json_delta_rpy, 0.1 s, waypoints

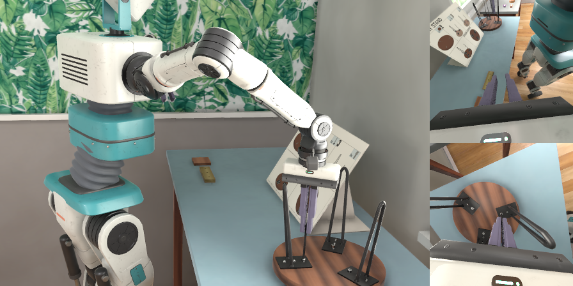R 245 -612 124, 0 0 -100, -51 86 0, 4. L 386 205 288, -13 -70 -71, -98 18 0, 24. Base. Camera -637 -1308 666, 61 74 -29, 77 -63 3

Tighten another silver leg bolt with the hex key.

{"right": {"position": {"x": 0.9, "y": 0.1, "z": -1.5}, "rotation": {"roll": 0.0, "pitch": 0.0, "yaw": -0.5}, "grip": 0.00}, "left": {"position": {"x": -0.3, "y": -0.3, "z": -0.4}, "rotation": {"roll": 0.3, "pitch": 0.1, "yaw": -0.1}}}
